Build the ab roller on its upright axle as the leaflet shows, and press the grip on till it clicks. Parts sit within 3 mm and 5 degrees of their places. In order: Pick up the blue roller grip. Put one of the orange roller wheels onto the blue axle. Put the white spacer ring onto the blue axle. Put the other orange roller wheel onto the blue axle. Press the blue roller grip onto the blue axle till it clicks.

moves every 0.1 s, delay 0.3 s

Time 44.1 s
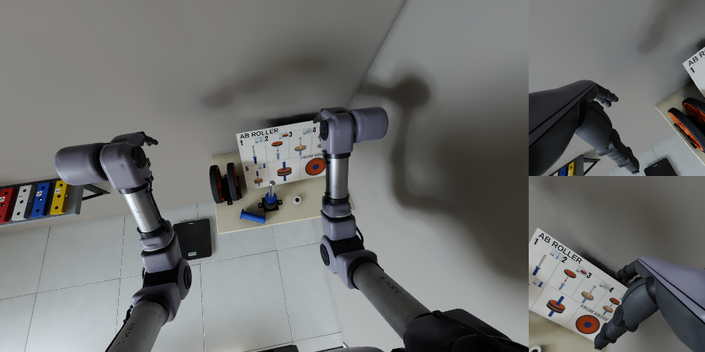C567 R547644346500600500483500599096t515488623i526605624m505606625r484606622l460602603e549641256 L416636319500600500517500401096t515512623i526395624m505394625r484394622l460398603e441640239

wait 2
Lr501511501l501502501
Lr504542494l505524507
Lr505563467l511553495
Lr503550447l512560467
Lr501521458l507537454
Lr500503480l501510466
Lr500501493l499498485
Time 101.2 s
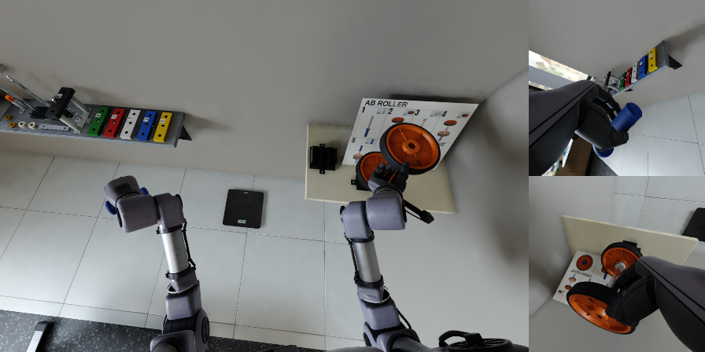C569 R602642310558496581504600502021t515529624i522565625m505565625r488564621l469560609e575652202 L398659293456589494548518414026t515474625i522433625m505433625r488457556l472460551e454653207

R500505500501500499500
R500504500
R500504500
R500504500
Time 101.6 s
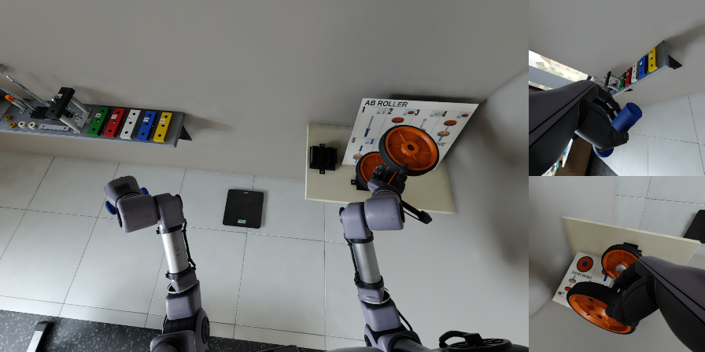C569 R602643310558496581505600501021t515529624i522565625m505565625r488564621l469560609e575651201 L398659293456589494548518414026t515474625i522433625m505433625r488457556l472460551e454653207

R500505500
R500505500
hold
hold
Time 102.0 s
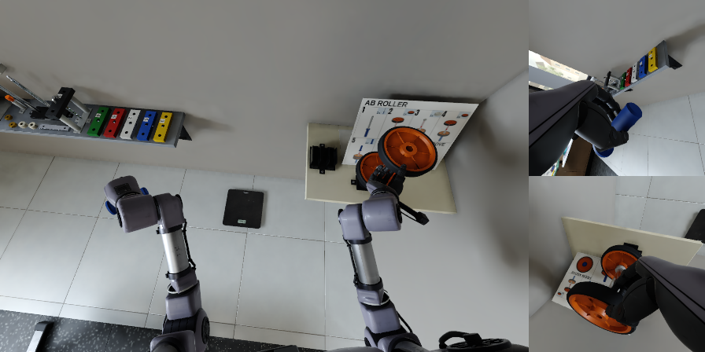C569 R602645310558496581505600502021t515529624i522565625m505565625r488564621l469560609e575651200 L398659293456589494548518414026t515474625i522433625m505433625r488457556l472460551e454653207

hold
R500506500
R500514501
R500524500
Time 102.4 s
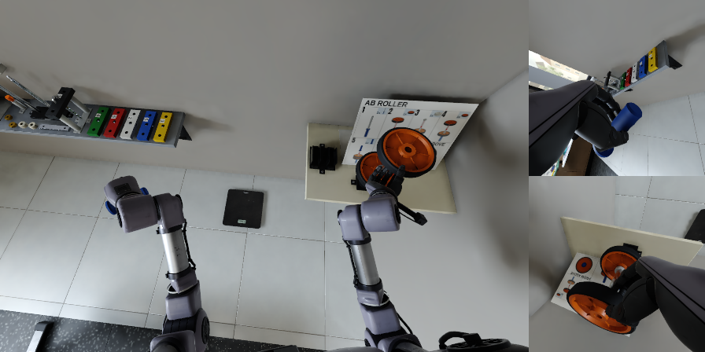C569 R602646310558496581505600502021t515529624i522565625m505565625r488564621l469560609e575651199 L398659293456589494548518414026t515474625i522433625m505433625r488457556l472460551e454653207

R500531500 Lt501480494i500510497
R500537500500500500500
R500538500
R500533500
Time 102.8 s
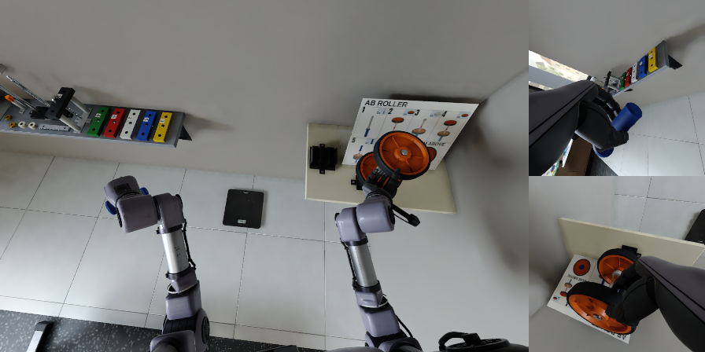C569 R602654310559496581505600502021t515529624i522565625m505565625r488564621l469560609e574651197 L398659293456589494548518414026t515474625i522433625m505433625r488457556l472460551e454653207

R500527499
R500517499
R500510500
hold
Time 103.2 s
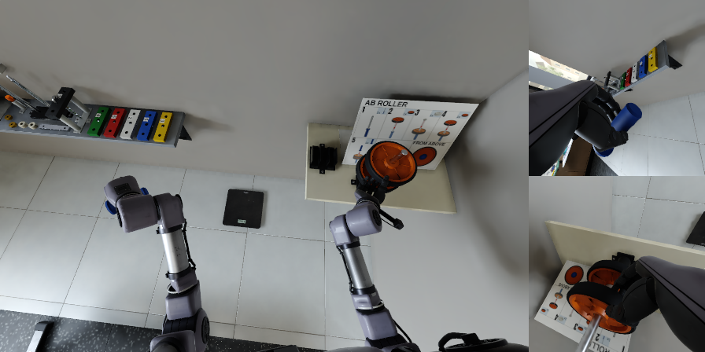C569 R602669310559496581505600502021t515529624i522565625m505565625r488564621l469560609e574650195 L398659293456589494548518414026t515474624i522433625m505433625r488457556l472460551e454653207

R500501501
R500500500t502531487m500492497r500497499
hold
hold
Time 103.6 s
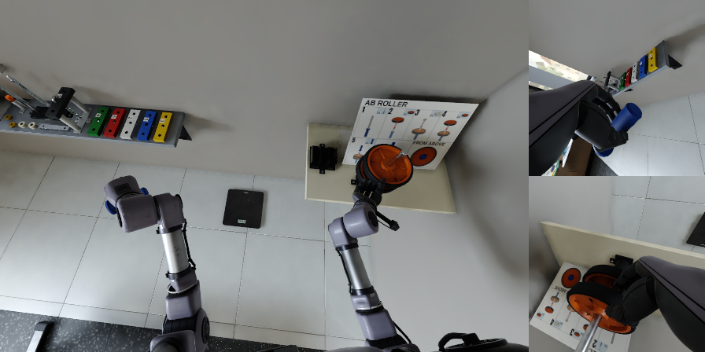C569 R602673310559496581505600501021t515529624i522565625m505565625r488564621l469560609e573650194 L398659293456589494548518414026t515474624i522433625m505433625r488457556l472460551e454653207

R500500500t502522492i499487496m500494498r500497499 L503497504501501497500
R499501499t501507498i500496499m500498499r500499500 L507494509502502494500
R499501499t501500500i500501500m500501500r500499500 L512490516503503490500
Rt501500500r500501500l500501500 L516486521503504486500
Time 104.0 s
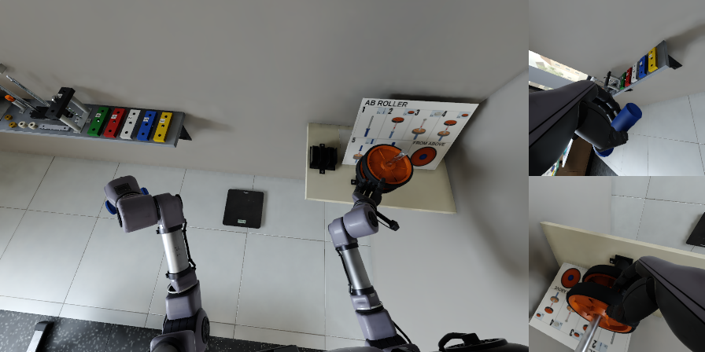C569 R602673309559496581505600501021t515529624i522565625m505565625r488565621l469560609e573650194 L398659293456590494548518414026t515474624i522433625m505433625r488457556l472460551e454653207

R499500499t500500499i500501500m500501500l500502500 L520483525504506483500
R498501498i500501500m500502500r500502500 L522482527504507482500
R498501496t500498500i500503500m500504500r500504500l499504500 L523482527505507482500t503480494i500510497
R497501495t500494500i501506500m500507500r499506500l498508500 L521483527505507482500
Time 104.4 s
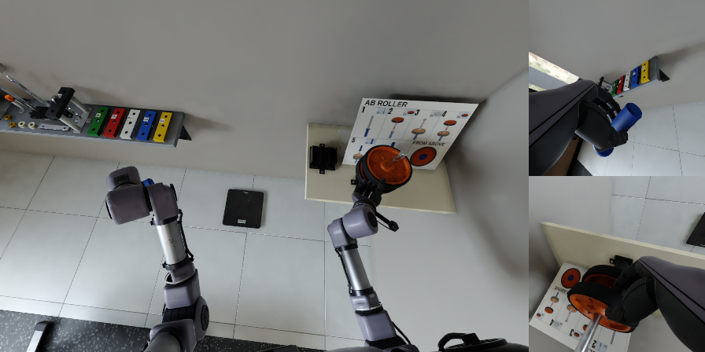C569 R602673309559496581505600502025t516526624i522567626m505566625r488566621l469561609e573650194 L404655301471596499547513412026t515474624i522433625m505433625r488457556l472460551e454651213

R494501489t500495500m500508500r500504500l498509500 L521484526504507482500
R490502484499500501500t500497500i500502499m500507500 L520484526504506482500
R488503476499499503500m500503500 L521484527505506481500
R487505468500498506500t500501500i500499500m500498500 L520484527505506481500
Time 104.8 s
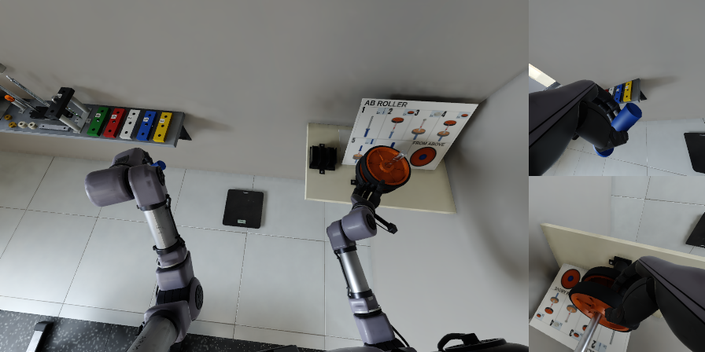C569 R601673307559496581505600502033t515523624i523572626m505571625r487571621l468568609e572650192 L415648313498600508540508409026t515474624i522433625m505433625r488457556l472460551e450648225

R486507459501497509500m500496500 L520484526505506482500
R486508454501496511500 L521484526505506482500
R487507455501497513500i500499500 L521485526505506481500
R489506458502498514500 L522485528505507481500
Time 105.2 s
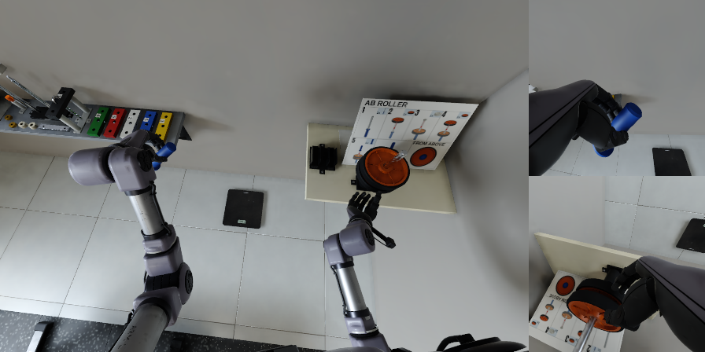C569 R595675296557500582499600501037t515522624i523572625m505574625r487572621l467572609e567647182 L425641325525596513533504406026t515474624i522433625m505433625r488457556l472460551e443644233

R492504470502498511500 L521486528505507482500
R495503481501499507500 L522486528505506482500
R498502491 L521486527505505482500
R499501498 L518487524504505484500
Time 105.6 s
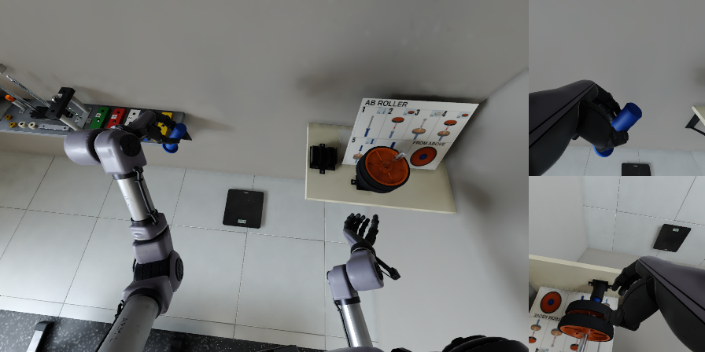C569 R590678277553509584480598503034t515522624i523572625m505572625r487572621l467572609e564637162 L435634336551585515524502403026t515474624i522433625m505433625r488457556l472460551e438640240

L514490519503504487500
L508494512502502491500
L503497506
L501500502
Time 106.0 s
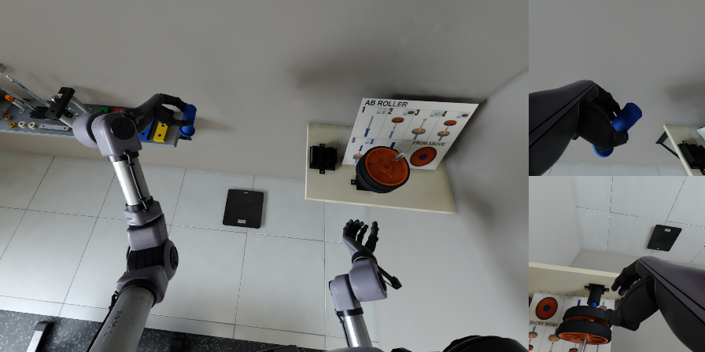C569 R589679274552511585476597503034t515522624i523571625m505572625r487572621l467572609e563633157 L445627347571569513516503401026t515474624i522433625m505433625r488457556l472460551e436635247

hold
hold
B500499499
B498494492
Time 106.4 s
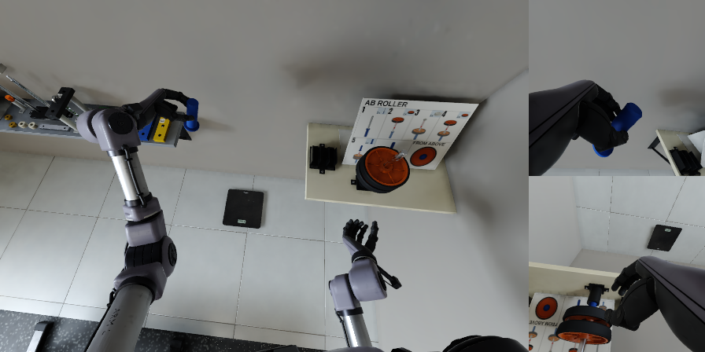C569 R589679274552511585476597503034t515522624i523571625m505572625r487572621l467572609e563633157 L446626349575565513515503401026t515474624i522433625m505433625r488457556l472460551e435633248

L500500500 B495483480
B490470465
B486459451
B482451440
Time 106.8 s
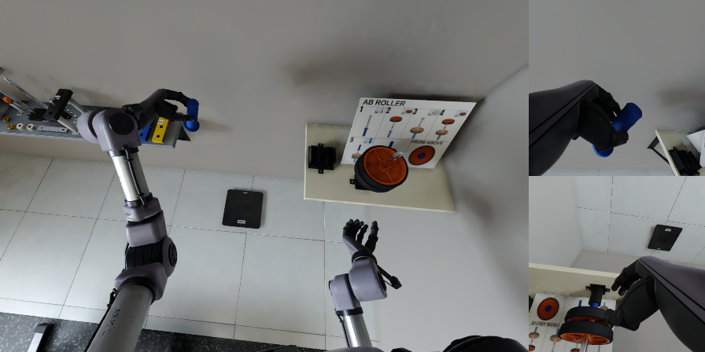C568 R588679274553511584475597503034t515522624i523571625m505572625r487572621l467572609e561632158 L446626350575565513514503401026t515474624i522433625m505433625r488457556l472460551e434633249

B480444432
B478440427
B477439426
R500500499 B478441428
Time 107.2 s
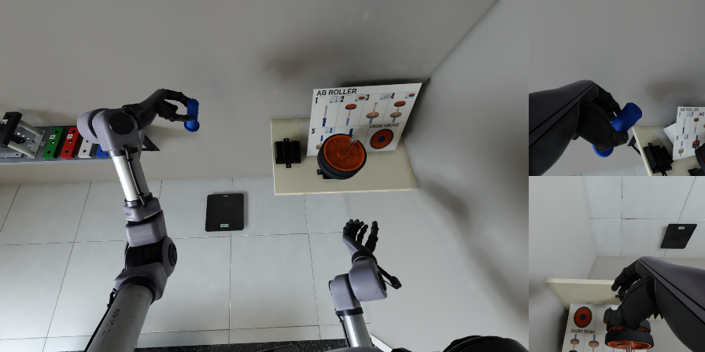C568 R593679274554511583476597504034t515522624i523571625m505572625r487572621l467572609e563633160 L453626353575565512512503401026t515474624i522433625m505433625r488457556l472460551e435633251

B479445432
B482452441
B486461452
B491471465
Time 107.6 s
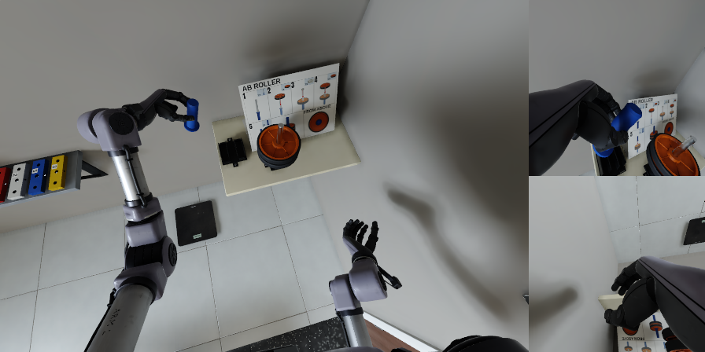C568 R592674271554511583476597503034t515522624i523571625m505572625r487572621l467572609e562628157 L451621349575565512513503401026t515474624i522433625m505433625r488457556l472460551e433628248

B496485481
hold
hold
hold
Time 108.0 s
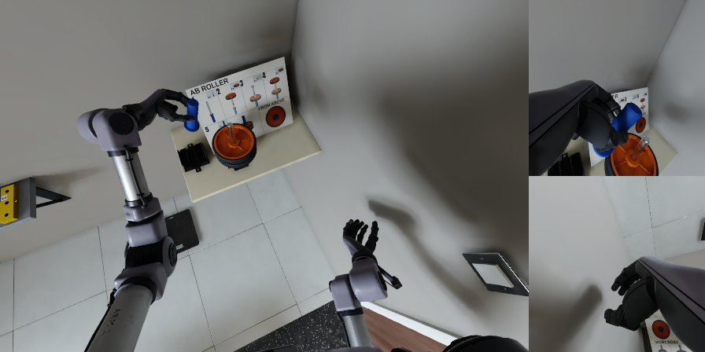C568 R588678276553510584476597503034t515522624i523571625m505572625r487572621l467572609e560632160 L446626352575565513514503401026t515474624i522433625m505433625r488457556l472460551e432632251

hold
hold
hold
L505496500500501498500
